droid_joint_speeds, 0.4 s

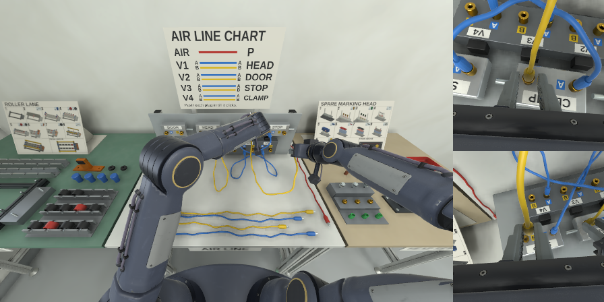R joints 21 -2 14 113 -5 19 -7, 507 -283 207, 74 11 -66, 0 98 17, 14. L joints -44 52 -7 63 -48 45 63, 643 -124 199, 72 -7 -69, 2 100 -8, 25. Torso joints 456. Base. Camera 57 -3 626, 74 -1 -67, -1 -100 0

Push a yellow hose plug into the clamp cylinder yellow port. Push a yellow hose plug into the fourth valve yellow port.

[-0.07, 0.34, -0.13, 0.07, 0.62, -0.36, -0.57, 1.00, -0.30, -0.39, -0.14, 0.49, -0.10, 0.29, 0.54, 0.77, -0.001, 0.000, 0.000, 0.000]
